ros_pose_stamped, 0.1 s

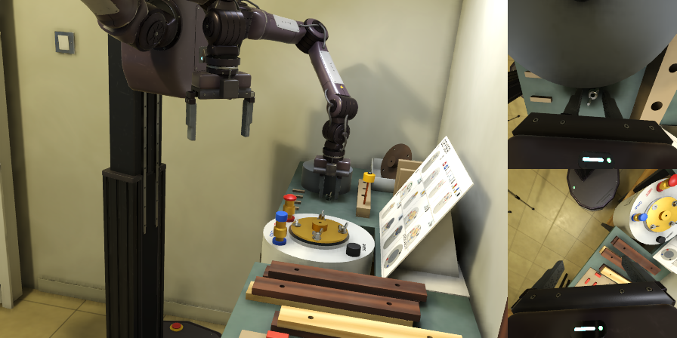R 323 -279 1158, 0 -1 -100, 58 82 -1, 110. L 386 344 837, 0 0 -100, 97 24 0, 38. Base. Camera 833 -1193 1430, -40 86 -31, 90 44 6
right_pose: {position: {x: 0.3231, y: -0.2790, z: 1.1581}, orientation: {x: 0.303, y: 0.953, z: -0.004, w: 0.001}}
right_gripper: {position: 0.1100}
left_pose: {position: {x: 0.3862, y: 0.3441, z: 0.8372}, orientation: {x: 0.615, y: 0.789, z: 0.001, w: 0.000}}
left_gripper: {position: 0.0375}
base: {forward: 0.0000, left: 0.0000, turn_left: 0.000}

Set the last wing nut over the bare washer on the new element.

right_pose: {position: {x: 0.3228, y: -0.2792, z: 1.1581}, orientation: {x: 0.303, y: 0.953, z: -0.003, w: 0.001}}
left_pose: {position: {x: 0.3863, y: 0.3437, z: 0.8341}, orientation: {x: 0.615, y: 0.789, z: 0.001, w: 0.001}}
